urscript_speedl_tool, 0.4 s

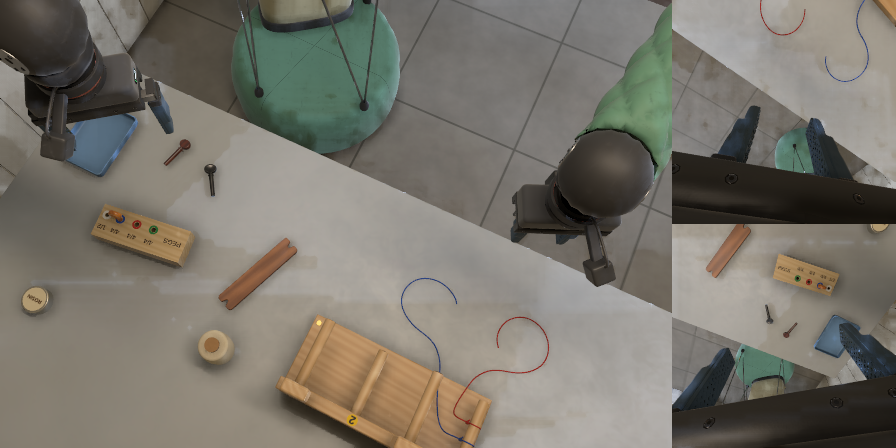R -275 664 342, 0 100 0, -98 0 -19, 110. L 264 769 240, 0 100 1, -100 0 5, 49. Camera 974, -1 95 32, 100 1 0

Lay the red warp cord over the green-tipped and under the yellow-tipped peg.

speedl(in_tool([0.000, 0.000, 0.000, 0.00, 0.00, 0.00]), a=5) # right
rq_move(0) # right
speedl(in_tool([0.166, 0.011, 0.164, 0.00, 0.01, 0.32]), a=5) # left
rq_move(178) # left
